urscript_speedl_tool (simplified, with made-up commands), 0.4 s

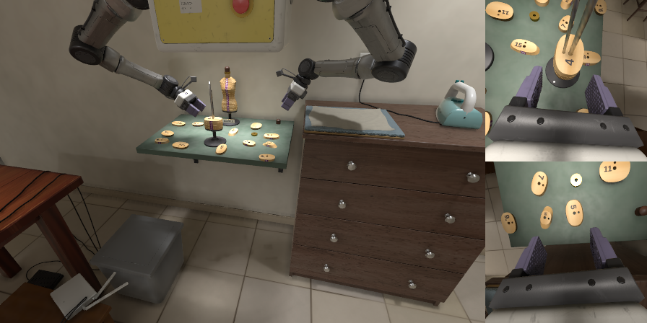R 188 340 1071, -51 86 8, 17 0 99, 67. L -214 361 1082, 77 61 -19, -24 0 -97, 66. Base. Camera 1340, -1 51 86, 100 3 0

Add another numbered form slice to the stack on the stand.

right: speedl(in_tool([0.051, 0.023, 0.130, -0.03, -0.65, 0.05]), a=5)
right: rq_move(72)
left: speedl(in_tool([0.000, 0.000, 0.000, 0.00, 0.00, 0.00]), a=5)
left: rq_move(75)
set_base([0.000, 0.000, 0.000])
